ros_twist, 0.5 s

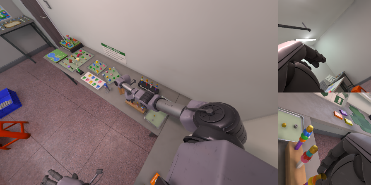R 472 -345 165, 1 0 -100, -79 61 -1, 9, tips 15 34 124, 21 58 126, 5 58 125, -11 40 62, -27 38 56. L 444 258 384, 75 26 -61, -59 -16 -79, 96, tips 15 12 123, 26 -105 124, 5 -106 125, -16 -106 122, -40 -102 103. Base. Camera 197 -55 983, 28 -42 -87, -83 -55 0

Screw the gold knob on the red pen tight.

right_twist: {linear: {x: 0.001, y: 0.000, z: 0.000}, angular: {x: 0.01, y: 0.01, z: -2.04}}
right_gripper: {position: 0.000}
right_thumb: {thumb_x: 0.001, thumb_y: 0.007, thumb_z: -0.004}
right_index: {index_x: 0.000, index_y: -0.003, index_z: -0.002}
right_middle: {middle_x: 0.000, middle_y: -0.002, middle_z: -0.002}
right_ring: {ring_x: 0.000, ring_y: 0.002, ring_z: -0.006}
right_little: {little_x: 0.000, little_y: 0.002, little_z: -0.006}
left_twist: {linear: {x: 0.000, y: 0.000, z: 0.000}, angular: {x: 0.00, y: 0.00, z: 0.00}}
left_gripper: {position: 0.096}
left_thumb: {thumb_x: 0.000, thumb_y: 0.000, thumb_z: 0.000}
left_index: {index_x: 0.000, index_y: 0.000, index_z: 0.000}
left_middle: {middle_x: 0.000, middle_y: 0.000, middle_z: 0.000}
left_ring: {ring_x: 0.000, ring_y: 0.000, ring_z: 0.000}
left_little: {little_x: 0.000, little_y: 0.000, little_z: 0.000}
cmd_vel: {linear: {x: 0.000, y: 0.000}, angular: {z: 0.000}}
